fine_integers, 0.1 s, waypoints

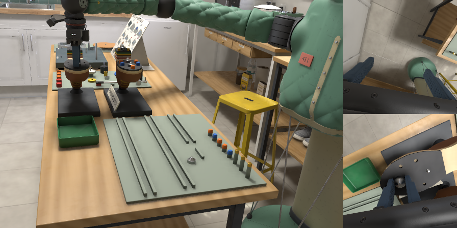R 901 -396 996, 0 0 -100, -33 -94 0, 24. L 564 563 1156, 0 0 -100, 0 -100 0, 110. Base. Camera 1142 788 1306, -44 -81 -39, -89 45 7
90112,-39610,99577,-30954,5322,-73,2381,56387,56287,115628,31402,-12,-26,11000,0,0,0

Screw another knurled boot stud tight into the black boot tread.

90061,-39622,99583,-27101,15828,-41,1332,56397,56287,115628,31411,-8,-11,11000,-9,24,7
